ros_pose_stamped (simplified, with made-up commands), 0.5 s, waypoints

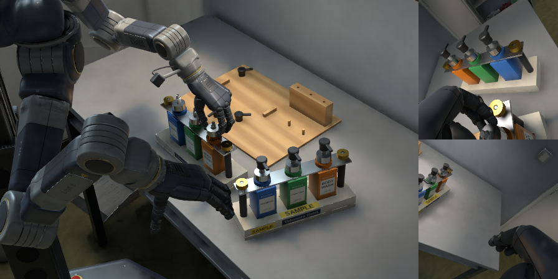R 270 -521 384, 0 0 -100, 98 20 0, 96, tips 15 -12 123, 21 106 124, 4 106 125, -13 107 122, -28 104 102. L 398 -20 161, 0 1 -100, -71 71 1, 27, tips 15 -25 125, 24 -67 125, 6 -67 126, -10 -43 56, -22 -42 51. Base. Camera 212 -1287 1160, 10 77 -63, 98 -19 -7
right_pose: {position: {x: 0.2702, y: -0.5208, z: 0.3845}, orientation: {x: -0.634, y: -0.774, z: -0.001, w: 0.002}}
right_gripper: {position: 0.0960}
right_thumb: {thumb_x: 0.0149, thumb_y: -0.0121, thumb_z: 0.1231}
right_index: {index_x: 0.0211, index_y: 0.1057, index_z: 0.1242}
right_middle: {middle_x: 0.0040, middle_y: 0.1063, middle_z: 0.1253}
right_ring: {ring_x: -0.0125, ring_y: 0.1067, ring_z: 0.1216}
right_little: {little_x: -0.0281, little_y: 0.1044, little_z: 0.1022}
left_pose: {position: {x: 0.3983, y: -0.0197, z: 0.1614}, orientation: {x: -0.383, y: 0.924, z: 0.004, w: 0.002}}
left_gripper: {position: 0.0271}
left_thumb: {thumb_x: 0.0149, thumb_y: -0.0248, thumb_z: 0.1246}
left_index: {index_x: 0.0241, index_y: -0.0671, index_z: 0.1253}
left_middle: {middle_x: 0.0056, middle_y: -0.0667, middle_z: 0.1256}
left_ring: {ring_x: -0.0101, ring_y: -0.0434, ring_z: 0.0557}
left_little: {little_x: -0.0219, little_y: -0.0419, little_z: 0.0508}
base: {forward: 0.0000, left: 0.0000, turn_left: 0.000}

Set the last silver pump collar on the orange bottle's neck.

right_pose: {position: {x: 0.2709, y: -0.5214, z: 0.3839}, orientation: {x: -0.634, y: -0.774, z: -0.001, w: 0.002}}
left_pose: {position: {x: 0.3979, y: -0.0188, z: 0.1590}, orientation: {x: 0.136, y: 0.991, z: 0.004, w: -0.002}}
left_gripper: {position: 0.0122}
left_thumb: {thumb_x: 0.0160, thumb_y: -0.0422, thumb_z: 0.1203}
left_index: {index_x: 0.0229, index_y: -0.0594, index_z: 0.1235}
left_middle: {middle_x: 0.0055, middle_y: -0.0585, middle_z: 0.1227}
left_ring: {ring_x: -0.0104, ring_y: -0.0428, ring_z: 0.0559}
left_little: {little_x: -0.0215, little_y: -0.0419, little_z: 0.0507}
base: {forward: -0.0001, left: 0.0000, turn_left: 0.000}
